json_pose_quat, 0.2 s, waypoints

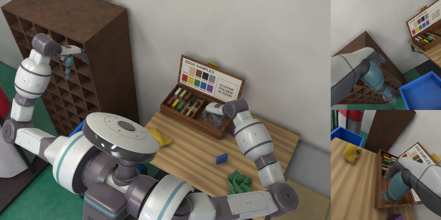R 707 -74 151, 3 2 -100, 38 93 3, 44, tips 21 26 154, 30 90 155, 6 90 155. L 481 609 392, 0 0 -100, -100 0 0, 119, tips 21 14 152, 30 -130 154, 6 -130 154. Base. Camera -326 -427 1524, 54 34 -77, 52 -85 -1
{"right": {"position": [0.707, -0.074, 0.151], "rotation": [0.013, 0.192, 0.981, 0.012], "gripper": 0.044, "thumb": [0.021, 0.026, 0.154], "index": [0.030, 0.090, 0.155], "middle": [0.006, 0.090, 0.155]}, "left": {"position": [0.481, 0.609, 0.392], "rotation": [0.000, -0.707, 0.707, -0.002], "gripper": 0.119, "thumb": [0.021, 0.014, 0.152], "index": [0.030, -0.130, 0.154], "middle": [0.006, -0.130, 0.154]}, "base": [0.000, 0.000, 0.000]}

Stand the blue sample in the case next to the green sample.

{"right": {"position": [0.672, -0.113, 0.149], "rotation": [0.007, 0.223, 0.975, 0.007], "thumb": [0.022, 0.025, 0.154], "index": [0.030, 0.091, 0.155]}, "left": {"position": [0.481, 0.609, 0.391], "rotation": [0.000, -0.707, 0.707, -0.001]}}
